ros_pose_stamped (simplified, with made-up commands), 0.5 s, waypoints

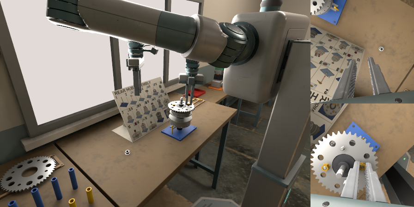R 364 20 187, 0 1 -100, -73 -68 -1, 13. L 440 316 297, 0 0 -100, -70 72 0, 27. Base. Camera -228 752 579, 71 -58 -40, -63 -78 1
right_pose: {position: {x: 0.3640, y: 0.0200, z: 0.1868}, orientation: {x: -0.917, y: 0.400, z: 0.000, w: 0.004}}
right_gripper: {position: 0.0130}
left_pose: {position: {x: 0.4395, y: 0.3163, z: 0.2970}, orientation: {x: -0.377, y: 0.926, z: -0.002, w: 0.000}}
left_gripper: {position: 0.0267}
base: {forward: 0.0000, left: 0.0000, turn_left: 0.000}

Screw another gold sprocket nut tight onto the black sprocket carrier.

right_pose: {position: {x: 0.3652, y: 0.0200, z: 0.1850}, orientation: {x: -0.483, y: 0.875, z: -0.005, w: 0.002}}
right_gripper: {position: 0.0001}
left_pose: {position: {x: 0.4396, y: 0.3162, z: 0.2970}, orientation: {x: -0.377, y: 0.926, z: -0.002, w: 0.000}}
